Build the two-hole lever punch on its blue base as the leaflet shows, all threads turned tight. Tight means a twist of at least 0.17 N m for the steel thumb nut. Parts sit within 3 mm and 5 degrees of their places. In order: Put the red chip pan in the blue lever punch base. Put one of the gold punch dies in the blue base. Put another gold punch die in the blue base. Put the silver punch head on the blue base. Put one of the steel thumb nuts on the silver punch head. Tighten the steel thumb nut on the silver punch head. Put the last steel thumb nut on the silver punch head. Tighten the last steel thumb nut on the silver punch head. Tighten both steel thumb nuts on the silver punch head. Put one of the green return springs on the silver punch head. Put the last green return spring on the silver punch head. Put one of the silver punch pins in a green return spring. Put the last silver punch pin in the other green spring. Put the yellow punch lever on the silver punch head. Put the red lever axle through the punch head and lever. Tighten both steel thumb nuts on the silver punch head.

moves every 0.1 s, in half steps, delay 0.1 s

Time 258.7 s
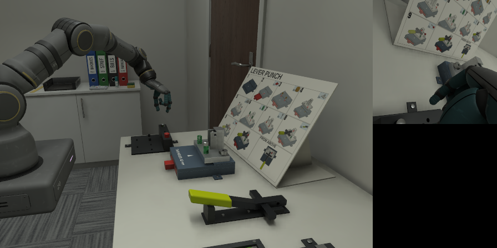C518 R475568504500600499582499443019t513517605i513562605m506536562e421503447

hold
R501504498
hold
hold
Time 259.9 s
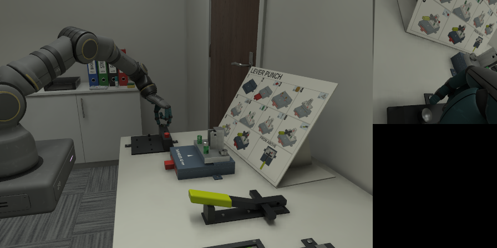C518 R475582505500600500583500444019t513517605i513562605m506536562e423508449

hold
Rt500503500i500497500
Rt500506500i500495500
hold
Rt500505500i500495500
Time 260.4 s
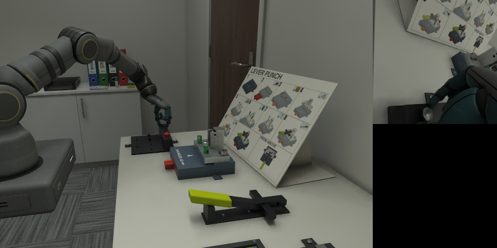C518 R475583505500600500583500444014t513520605i513559605m506536562e423508449

Rt500505500i500495500
Ri500495500
Rt499505500i500495500
Rt499505500i500495500
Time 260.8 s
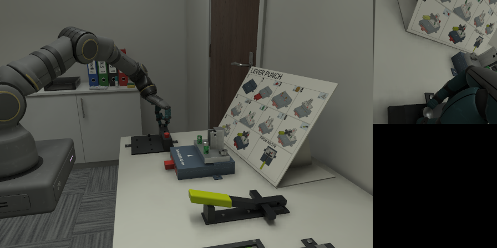C518 R475583505500600500583500444006t513526605i513553606m506536562e423508449

Rt500501500i500499500
Rt501505498i501495498
Rt501509497i501491497m500500498
Rt501510497i502490497m500500497
R501494498t501510497
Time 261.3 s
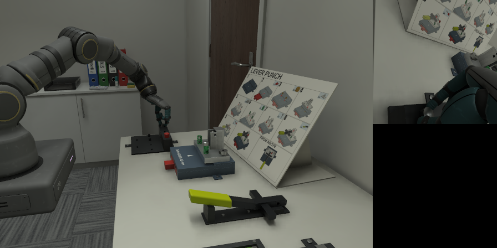C518 R475583505500600500583500444004t513527604i513551605m506536561e423508449

R501468498m500500497
R501438498i501491497m500500497
R501408498e483464486
R505392493
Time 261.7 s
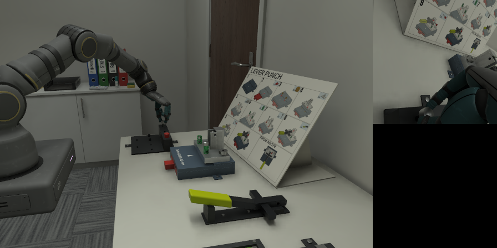C518 R475578505500600500583500444004t513528604i514551605m506536558e423506449

R516386474500506500500m500500497
R530392450500514500500
R548412422500524500500
R561436404500530500500
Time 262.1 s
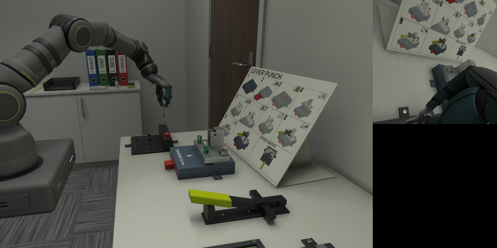C518 R477561501500600500581500441004t513528604i513551605m506536555e421500445

R570462388500534500500m500501498
R575480381500536500500
R577494378500536500500
R577498378500536500500
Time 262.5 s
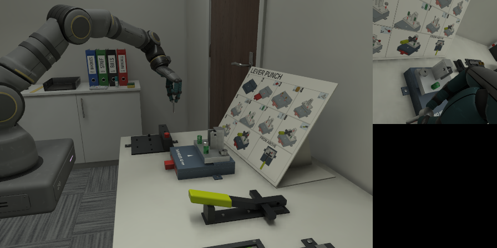C518 R488554484500600500569500427004t513528604i513551605m506537553e424495438

R578500376498536499500
R577500378498536499500
R571514386500534500500
R563532400500530500500e530518482
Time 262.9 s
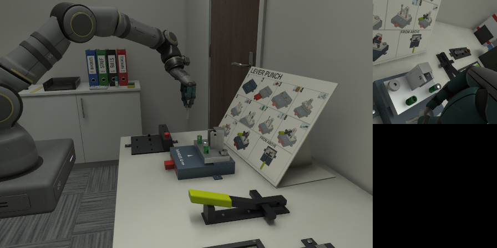C518 R498555467500600500555500417004t513528604i513551605m506537553e429494431

R545548429500522500500
R529552456
R512540479
hold
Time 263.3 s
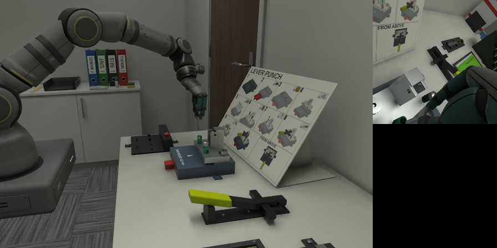C518 R507562454500600500543500410004t513528604i513551605m506537553e433496429

hold
hold
hold
R502506501496500499500
R503514502492500501500
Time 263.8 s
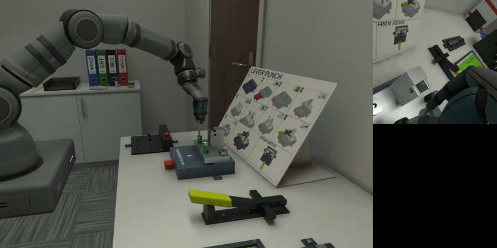C518 R507564454500600500543500410004t513528604i513551605m506537553e434497429

R503526502
R502532501
R500530500
R500524500
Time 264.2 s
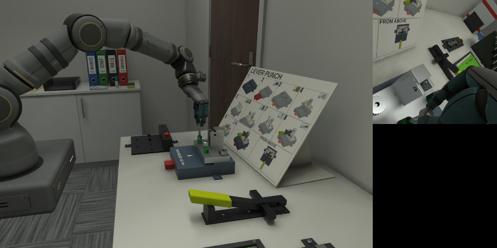C518 R508567454500600496543497410004t513528604i513551605m506537553e435500431

R500518500
R501512498
R501508498
hold
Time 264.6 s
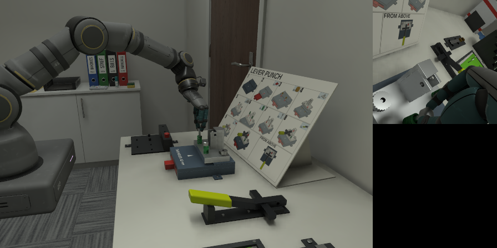C518 R508570454500600496543497410004t513528604i513551605m506537553e436501431

hold
hold
hold
hold
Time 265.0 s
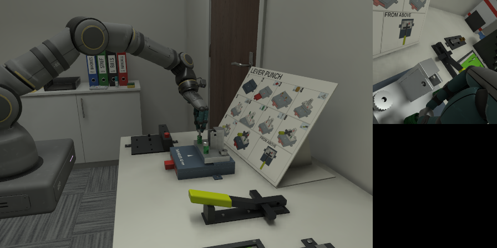C518 R508571454500600496543497410004t513528604i513551605m506537553e436502431

R500510497
R500520497
R500522497
hold
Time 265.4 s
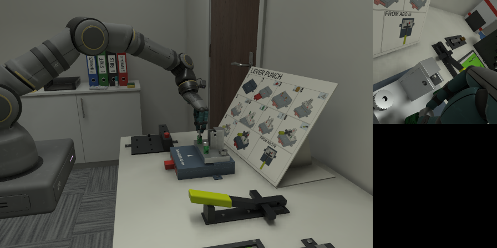C518 R508571454500600496543497410004t513528604i513551605m506537553e436502431

hold
hold
hold
Rt502507498i501493498
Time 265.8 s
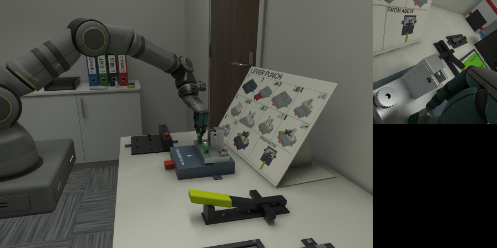C518 R508574454500600496543497410004t513528604i513551605m506537553e436502432

Rt500502499i500498499
Rt500499500i500501500
Ri500501500
Rt500498500i500502500
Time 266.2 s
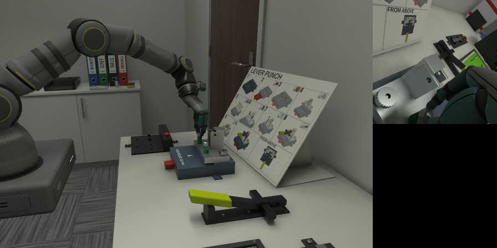C518 R508574454500600496543497410006t513526604i513552605m506537553e436502432

Rt500498500i500502500
Rt500494500i500506500m500500502
Rt500493500i500507500m500499505
Rm500500506
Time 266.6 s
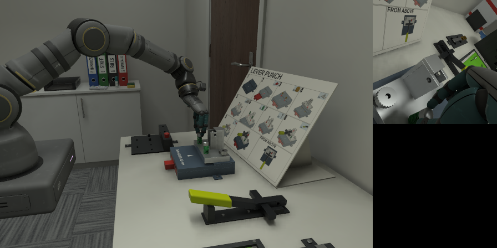C518 R508574454500600496543497410010t513524604i513555605m506537553e436502432

hold
Rm499500505
hold
R500496500
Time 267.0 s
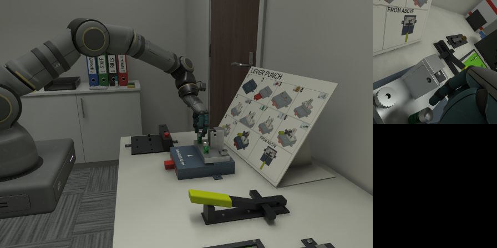C518 R508574454500600496543497410018t513518604i513560605m506537559e436502432

R500480500m500500502
R500462500
R501452498
R500454497
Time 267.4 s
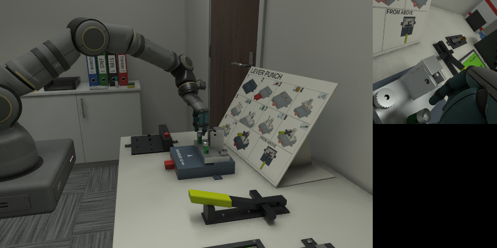C518 R508572454500600496543497410018t513518604i513561605m505537562e436502431

R500468497
hold
hold
R501498498
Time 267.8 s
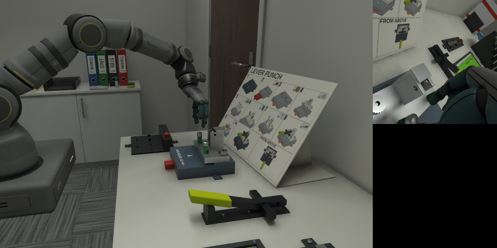C518 R507566454500600496543497410018t513518604i513561605m505537562e435500431

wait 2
Rt500499500i500501500
Rt499493501i500508501m500500507
Rt499483501i501517501m499511528
Rt500476500i503523500m498535541
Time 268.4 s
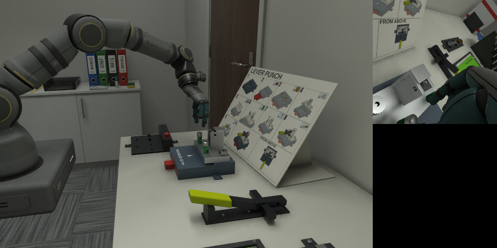C518 R508566454500600496543497410020t513517605i513563606m505536564e435500431

Rt500477498i503520498m499547535
Ri504513497m499540517
Rm500526503
Rm500513499
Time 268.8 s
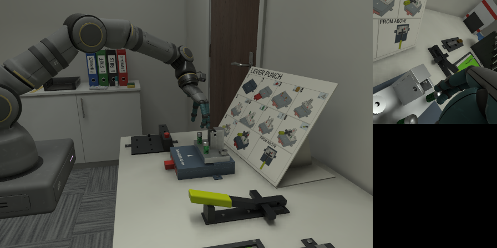C518 R508566454500600496543497410077t512492604i516587605m503577606e435500431

hold
R501488481502502497500t500505501i500496500m500492500
R503472451505504489500t500511501i500490500m500488500
R507464411507508480500t500513501m500488500
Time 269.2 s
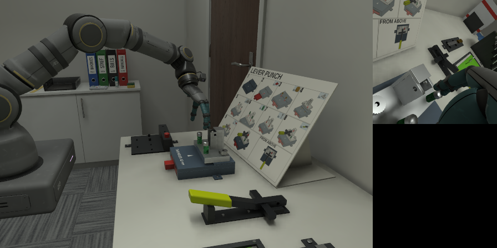C518 R508566454500600496543497410081t512490603i518585606m503588605e435500430

R508468378510510473500t500513500m500489500
R509482359512512469500t500511500i500494499m500488500
R509492349513514468500i500494500m500493500e448434438
R510498345513514468500t500505500i500496500m500499500e451446445
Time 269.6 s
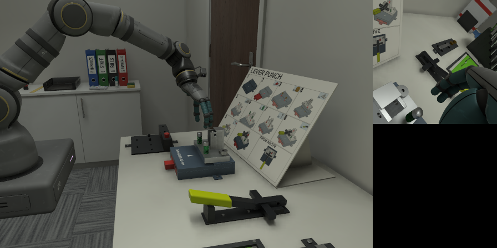C518 R509561438512599500538496408055t512506604i518575605m503572605e429489421

R510500345513514468500t500501500m500498500
R510502345513514468500t500504500i500495500m500497500
R510506345514514466500m500496500
R511518350512514466500t500499500i500499500m500499500
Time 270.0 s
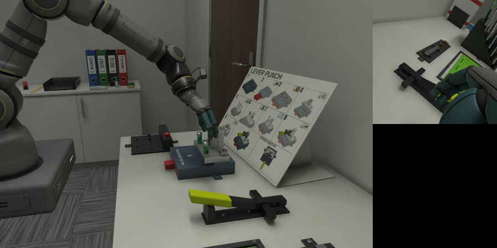C518 R511561418528596505531496405048t512510605i518571605m503569605e422481413

R510538355512514466500t500504500i500498500m500498500
R509560367511512471500t500501500m500499500
R509580381511510474500t500504500i500497500m500498500
R508584405509508480500t501500500i500499500m500500499
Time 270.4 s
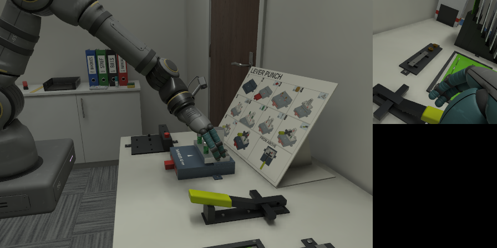C518 R514565392547588509523498403040t512513605i518567606m503566605e421479408

R514578436506506485500t500499500m500501500
R514558463t500499500m500501500
hold
R505514493
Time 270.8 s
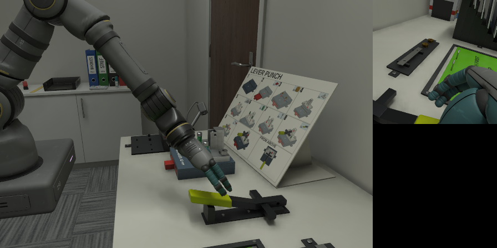C518 R515576380555583511519500402040t513513605i517565606m504566605e428484409

hold
hold
hold
R518520503
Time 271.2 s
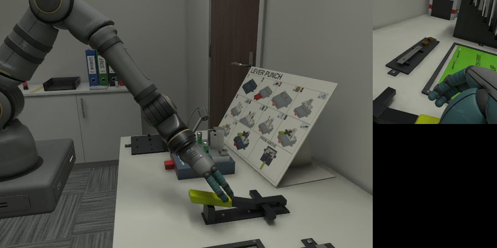C518 R516579379556582511519500402040t513513605i517565606m504566605e430486409

R533540506
R543554509
R539552508
R527536507
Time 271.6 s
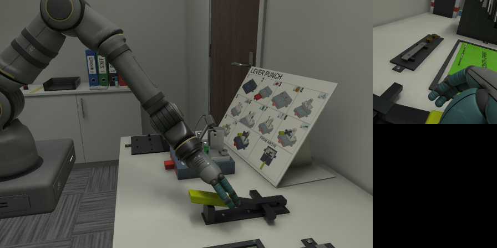C518 R521585380556582510519500402040t513513605i517565606m504566605e434490410

hold
hold
hold
hold
Rt500503500i500497500m500497500
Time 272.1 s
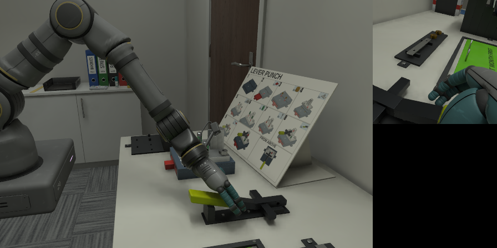C518 R523588380556582511519500402040t513513605i517565606m504566605e438494411

Rt500505500i500495500m500495500
Rt500505500i500495500m500495500
Rt500505500i500494500m500495500
Rt500504500i500494500m500495500
Rt500504500i500494500m500495500
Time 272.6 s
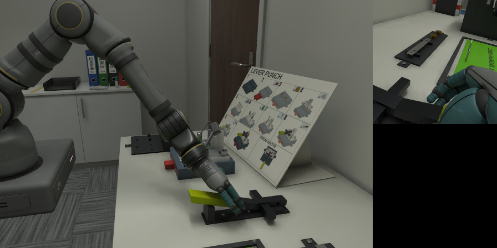C518 R523588380556582511519500402030t513518605i517560606m504561605e438494411

Rt500505500i500494500m500495500
Rt500505500i500494500m500495500
Rt500505500i500494500m500495500
Rt500505500i500499500m500495500
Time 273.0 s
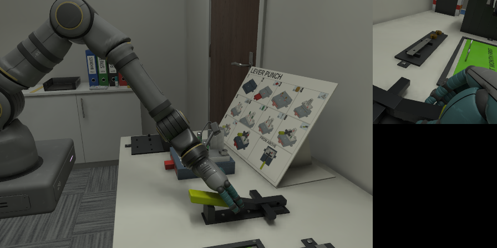C518 R523588380556582511519500402019t513523605i517554606m504555605e438494411

Rt500502499i500497499m500499500
Rt500509498i500493498m500498499
Rt501515495i500488496m500496497
Rt502519494i499486495m500494497
R500494500
R499466502i499486495m500494498
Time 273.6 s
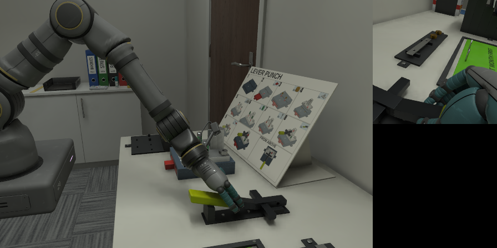C518 R523588380556582511519500402015t513525605i518552606m503553605e438494411

R491432509
R476400527501498498500
R452386550501494498500
R431400576500490500500
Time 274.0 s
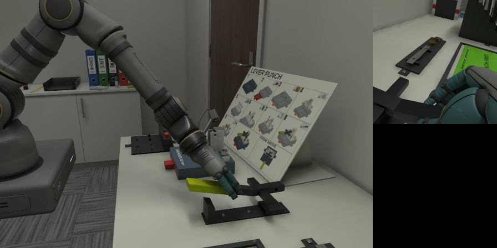C518 R522579382556582511519500402015t512525605i518551606m503553605e434489410

R417420593500490500500
R406450608500488500500
R402472614500488500500
R398488616500488500500
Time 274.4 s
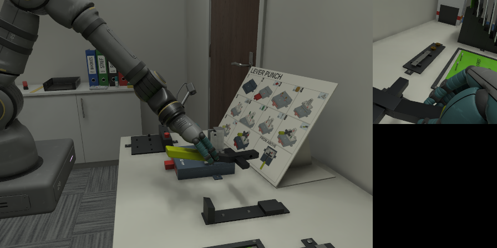C518 R511567395556582514524500403015t512524605i518551606m503553605e418478409

R398496616500488500500
R398498616500486500500
R399500617499486502500
R404500614499486502500
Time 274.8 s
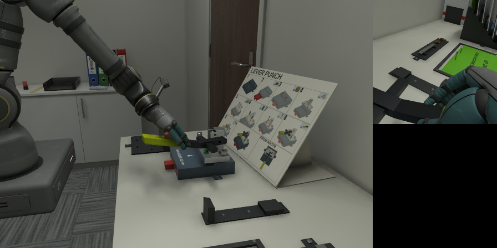C518 R493566415555581518531499405015t512524605i518551606m503553605e408474410

R417500603499488502500
R456504579502492501500t504519493
R495508555
R516508529
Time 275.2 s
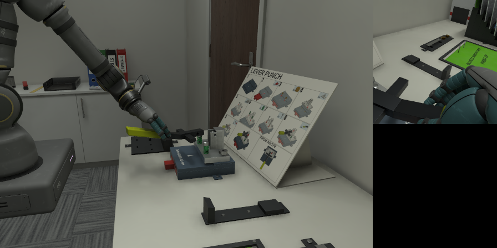C518 R482567431554582521537499407015t512524605i518551606m503553605e403473411

R515506513
hold
hold
hold
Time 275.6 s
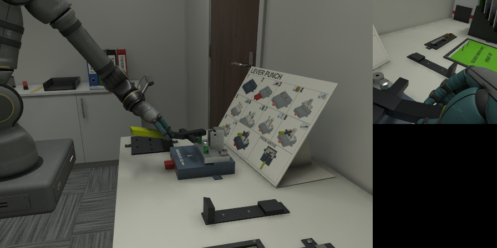C518 R484568434553582521537500407015t512525604i518551606m503553605e405474413

R510498500499504502500
R516498502499506504500
R518498503499506504500
R514498500499504504500
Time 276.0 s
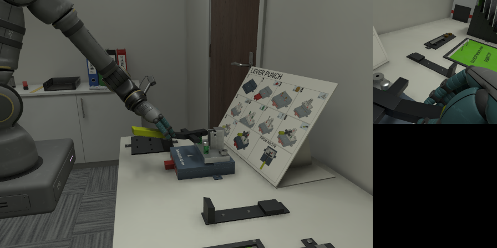C518 R485568434553582520536500407015t512525604i518551606m503553605e406475414

R508498499
hold
R503498495
R501498491
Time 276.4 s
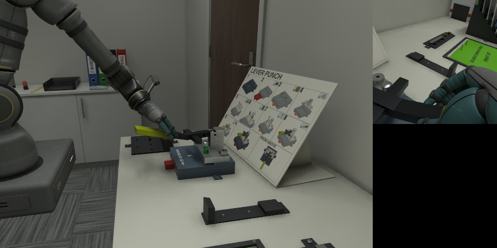C518 R487568434552583519534500406015t512525604i518551606m503553605e408475415

R504498488
R504496488
R505496496500504500500
R508496503500506500500t505519494m501493497
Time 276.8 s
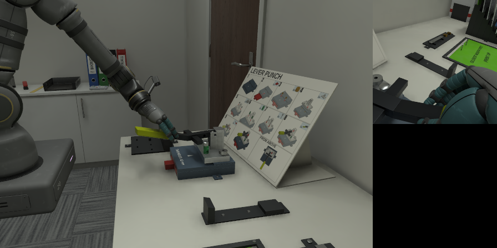C518 R487568433552583519534500406015t512525604i518551606m503553605e408475414

hold
hold
hold
hold
